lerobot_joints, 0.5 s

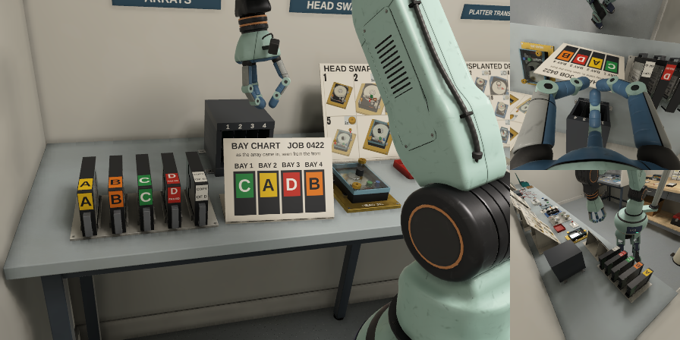R joints 44 27 75 0 89 -54, 342 -348 265, -25 13 -96, 96 18 -23, 10, tips 0 -17 143, 9 5 141, -9 5 141. Torso joints 280. Camera 111 519 560, 24 -86 -45, -95 -30 7
{"j1.pos": 43.8, "j2.pos": 26.7, "j3.pos": 74.8, "j4.pos": 0.3, "j5.pos": 88.7, "j6.pos": -53.8, "grip.pos": 7, "thumb_x.pos": 0.0, "thumb_y.pos": -17.4, "thumb_z.pos": 143.0, "index_x.pos": 9.1, "index_y.pos": 5.4, "index_z.pos": 140.8, "middle_x.pos": -9.1, "middle_y.pos": 5.3, "middle_z.pos": 140.8, "t1.pos": 279.7}

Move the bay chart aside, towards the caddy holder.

{"j1.pos": 46.5, "j2.pos": 32.6, "j3.pos": 69.1, "j4.pos": 2.0, "j5.pos": 92.4, "j6.pos": -35.7, "grip.pos": 24, "thumb_x.pos": 0.0, "thumb_y.pos": -24.7, "thumb_z.pos": 146.7, "index_x.pos": 22.1, "index_y.pos": 13.0, "index_z.pos": 146.5, "middle_x.pos": -22.1, "middle_y.pos": 13.0, "middle_z.pos": 146.5, "t1.pos": 279.7}
